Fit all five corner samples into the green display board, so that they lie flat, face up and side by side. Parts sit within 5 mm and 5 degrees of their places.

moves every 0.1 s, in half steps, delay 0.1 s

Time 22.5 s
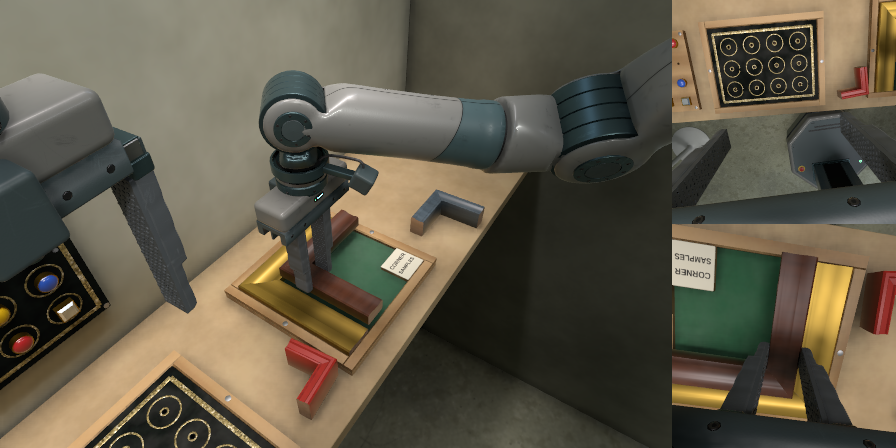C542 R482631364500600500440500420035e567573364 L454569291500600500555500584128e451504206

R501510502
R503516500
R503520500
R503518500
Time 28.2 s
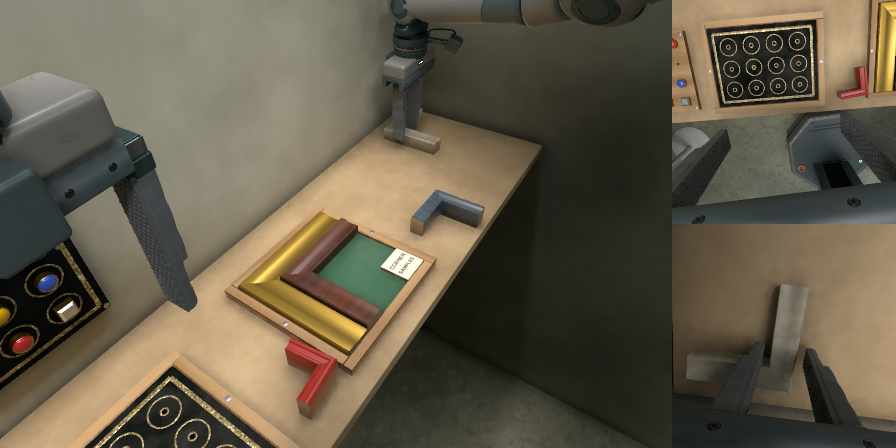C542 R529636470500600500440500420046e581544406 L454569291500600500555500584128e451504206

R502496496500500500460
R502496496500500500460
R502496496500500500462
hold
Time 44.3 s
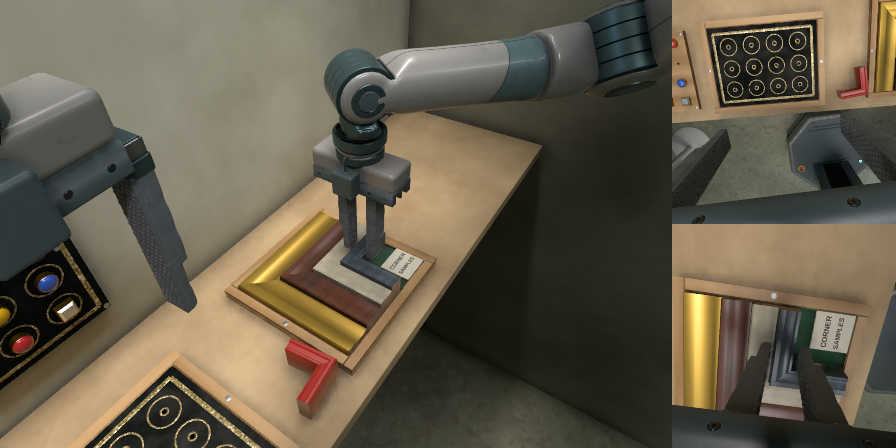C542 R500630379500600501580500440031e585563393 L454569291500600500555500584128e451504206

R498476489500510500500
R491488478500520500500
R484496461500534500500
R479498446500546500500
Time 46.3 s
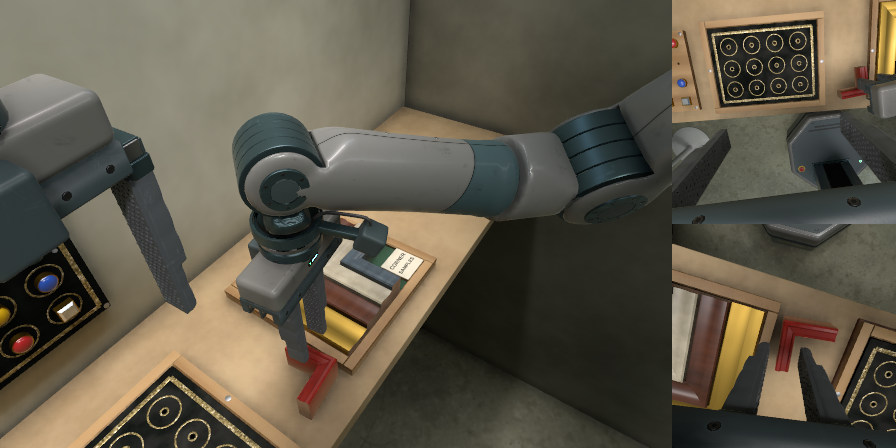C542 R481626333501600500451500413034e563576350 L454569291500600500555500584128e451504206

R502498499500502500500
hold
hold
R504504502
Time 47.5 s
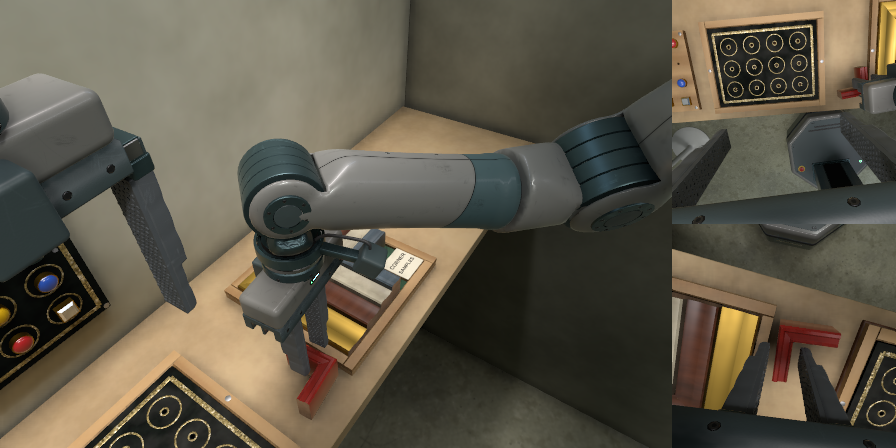C542 R481632333501600500450500414034e564578349 L454569291500600500555500584128e451504206

R503498500501500502466
hold
hold
hold
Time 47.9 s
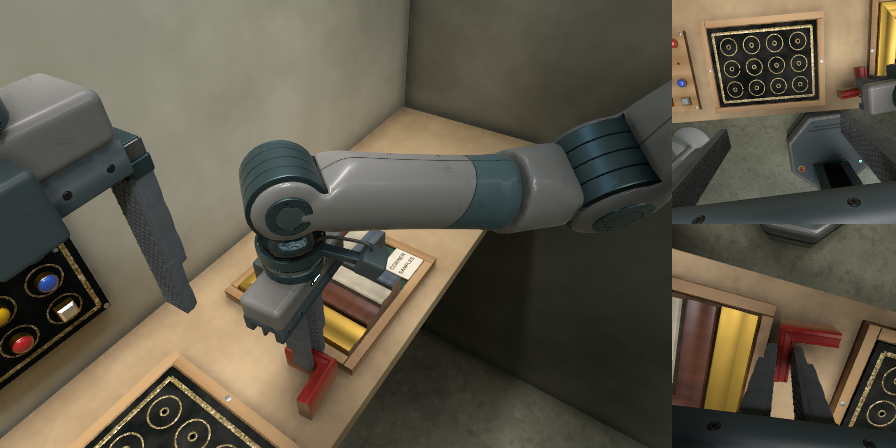C542 R481632333500600500450500414017e564578349 L454569291500600500555500584128e451504206

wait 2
R503488500
R503474500
R503450500
R504434502499498498500
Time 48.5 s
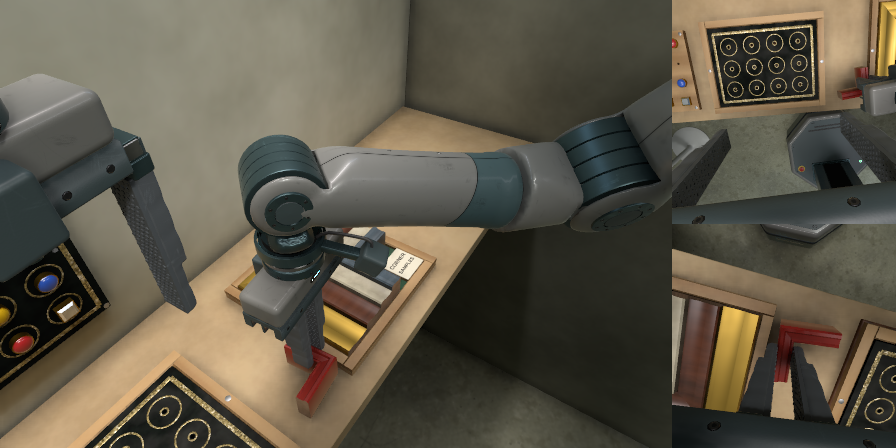C542 R481630333500600501450500414017e564578349 L454569291500600500555500584128e451504206

R505432506499488498500
R509442511500478500500
R516464518500462500500
R520482523500448500500
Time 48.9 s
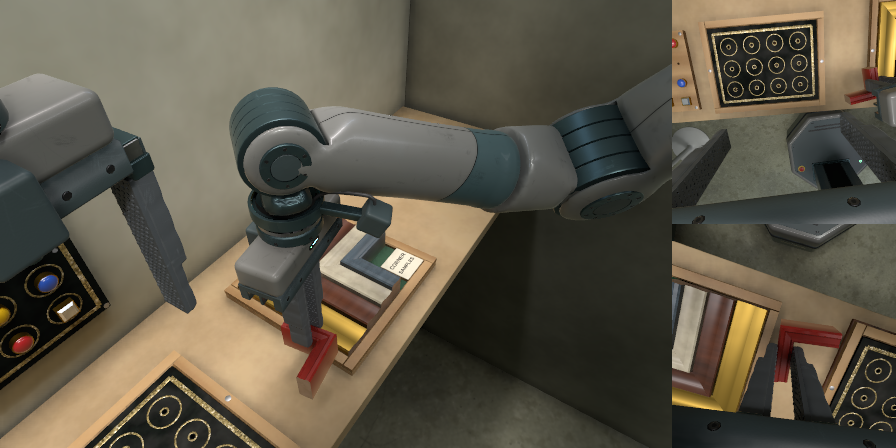C542 R482620334500600500457500410017e562575351 L454569291500600500555500584128e451504206

R524494530500436500500e508476573
R525498531500428500500e508458600
R529498533499424498500e509448610
R530498535499422498500e511452591
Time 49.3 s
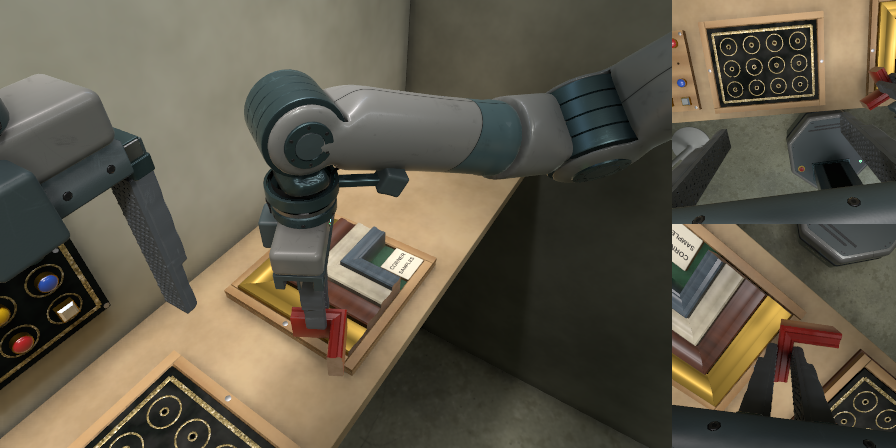C542 R485618339500600501495501400017e564572363 L454569291500600500555500584128e451504206

R530498535497422500500e515464572
R529498533497422500500
R529498533499422498500
R529498533500422500500
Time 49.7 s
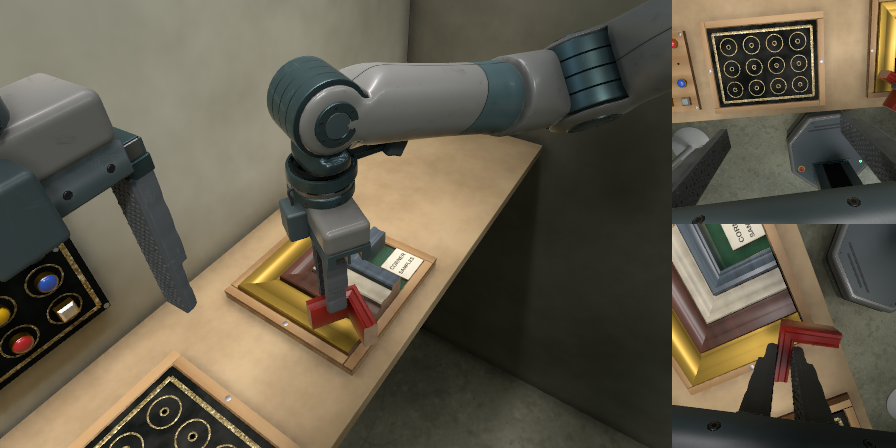C542 R490618345500600500541500409017e567565377 L454569291500600500555500584128e451504206

R528498534500422500500
R528498532500422500500
R526498533499422498500
R528498534499424498500
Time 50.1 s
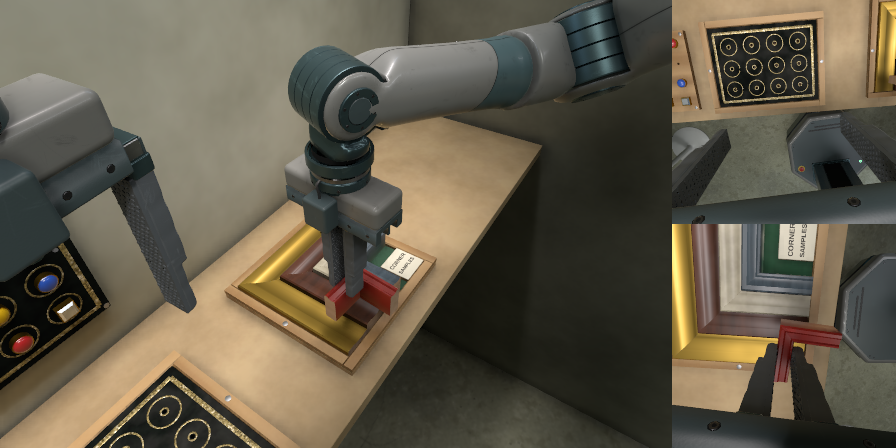C542 R494618350500600500579500438017e570560386 L454569291500600500555500584128e451504206

R529498533500424500500
R529496533500422500500
R529498533500422500500
R528498534500422500500
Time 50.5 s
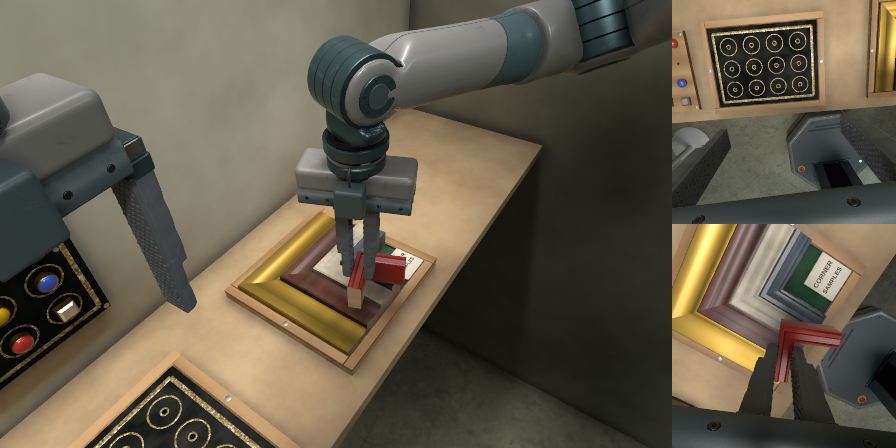C542 R499619356500600500598500481017e574555394 L454569291500600500555500584128e451504206

R528498532498422501500
R528498534500422500500
R529496533500422500500
R528498532500424500500
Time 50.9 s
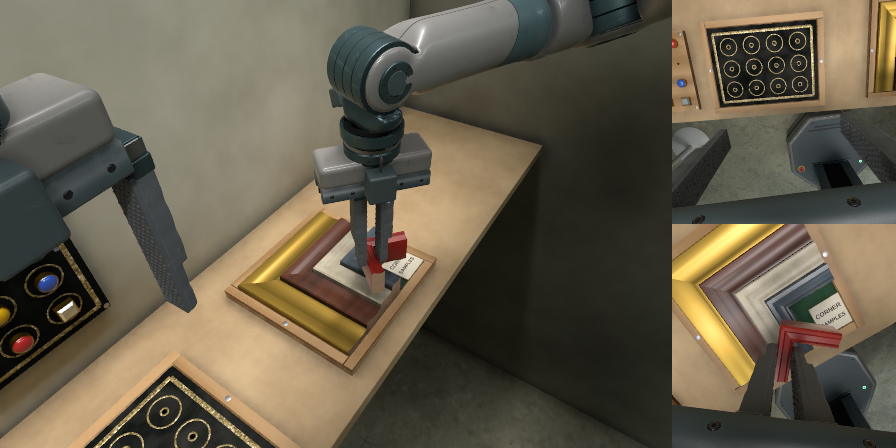C542 R503618362500600500596500528017e578550401 L454569291500600500555500584128e451504206

R526498530499426498500
R524498530499432498500e520484520
R521498524500442500500
R517500520500454500500
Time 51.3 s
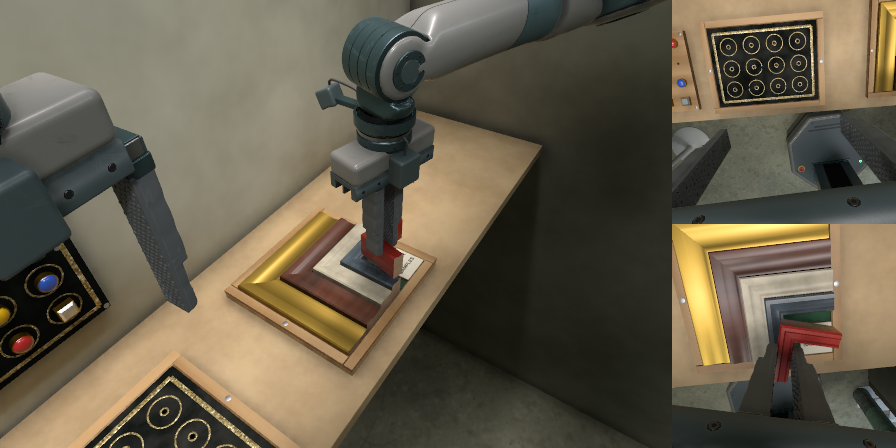C542 R507618367500600500575500566017e582545406 L454569291500600500555500584128e451504206

R513506512500466500500
R507508508500478500500
R505508503
hold
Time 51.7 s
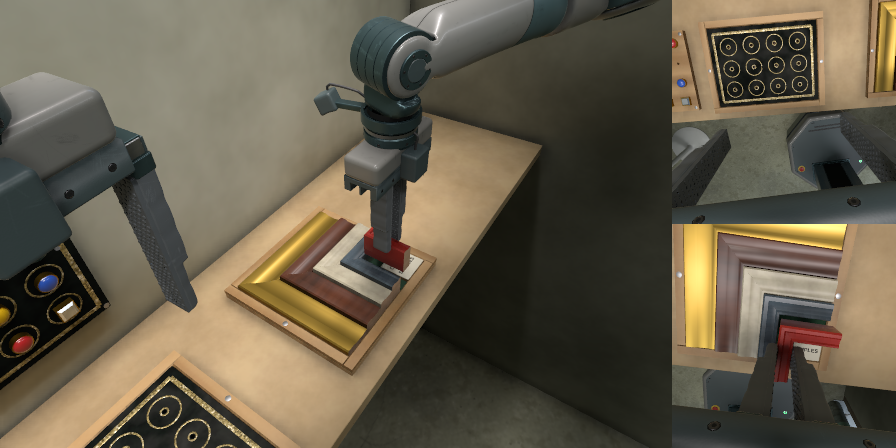C542 R509620370500600500561500580017e585544408 L454569291500600500555500584128e451504206

hold
hold
R500496500
R497498500
hold
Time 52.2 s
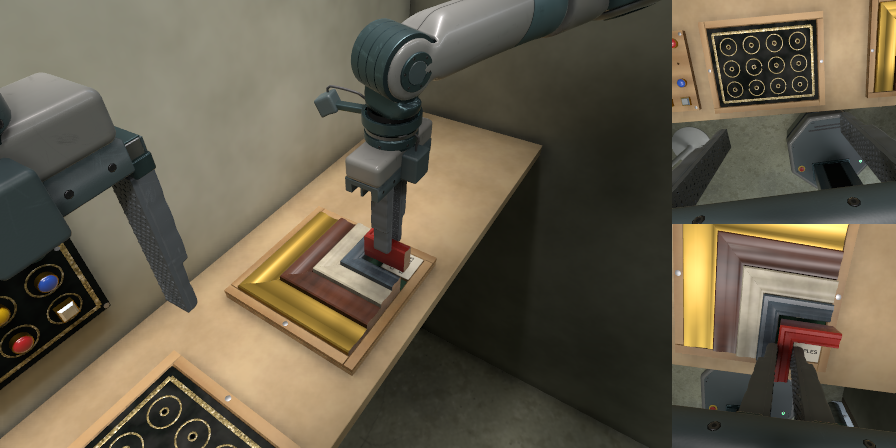C542 R509620370500600500560500580017e585544408 L454569291500600500555500584128e451504206

R499502498
R500506500
R502510499
R503518500
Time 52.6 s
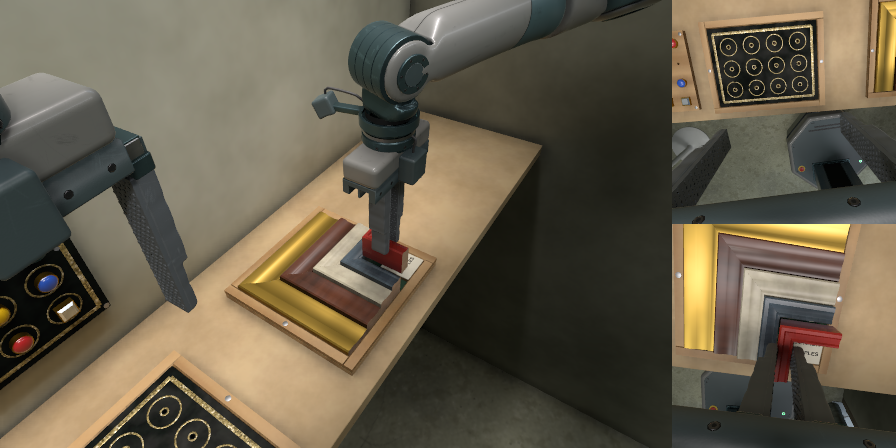C542 R509621370500600500560500580017e584544408 L454569291500600500555500584128e451504206

R502526499
R502532499
R503532497
R503526500
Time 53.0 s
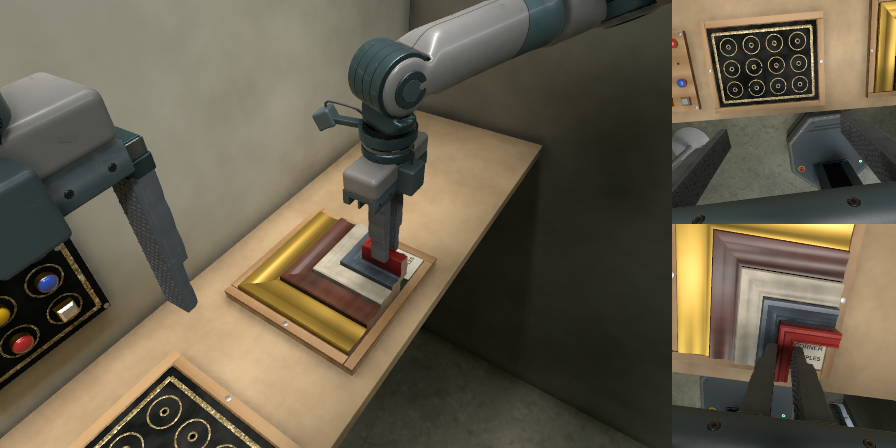C542 R508626370500600500560500580017e584546407 L454569291500600500555500584128e451504206

R503520500
R503512500
R502510499500500500510
R502504499500500500508
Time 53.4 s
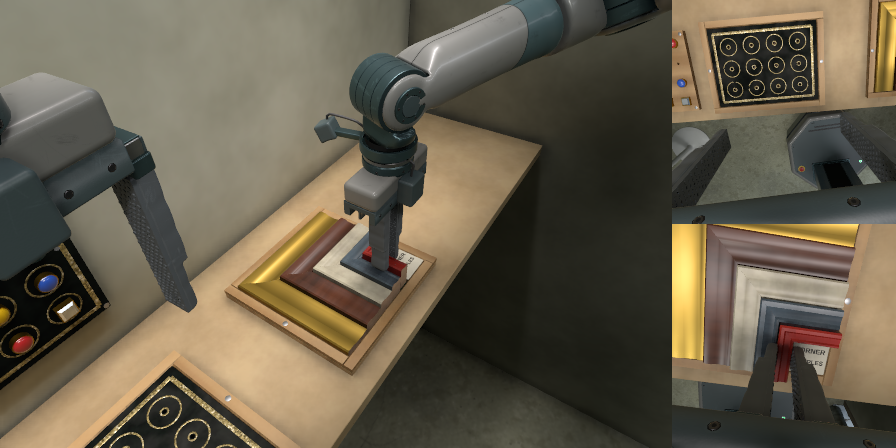C542 R509629370500600500560500580017e585548406 L454569291500600500555500584128e451504206

hold
hold
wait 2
R503484500
R506464498501500502540
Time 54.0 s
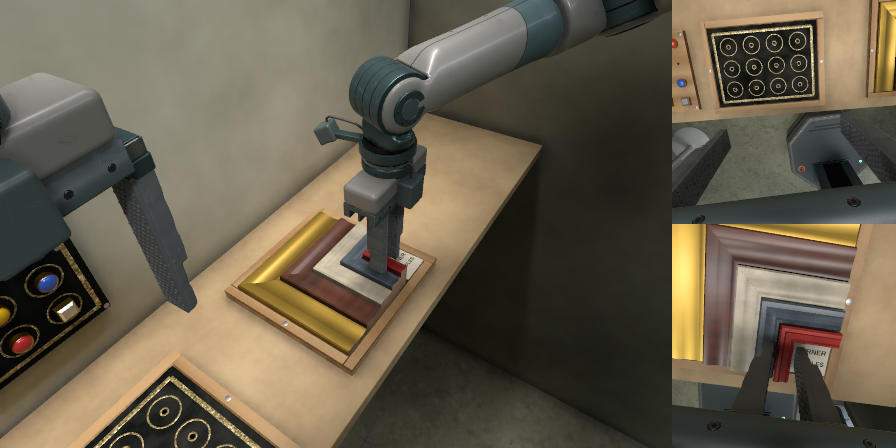C542 R509630370500600500560500580025e585548405 L454569291500600500555500584128e451504206

R516436488501500502540
R531418478500500500540
R543410467500500500529
R550412464
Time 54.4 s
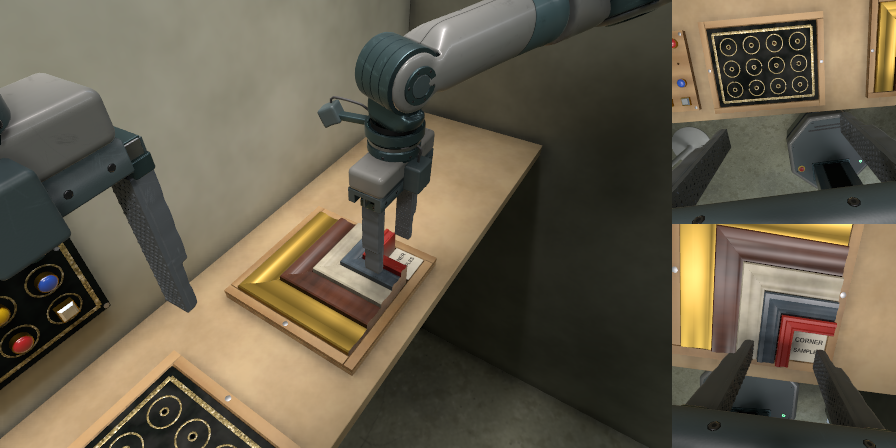C542 R511621368500600500560500580070e586545408 L454569291500600500555500584128e451504206

R543432467
R531454478
hold
hold
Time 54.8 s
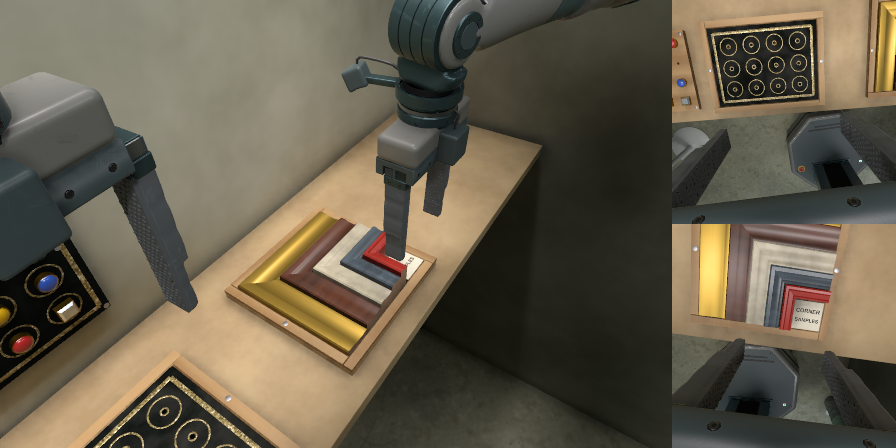C542 R518609363499600501560500580090e588541411 L454569291500600500555500584128e451504206

R504496499
hold
hold
hold
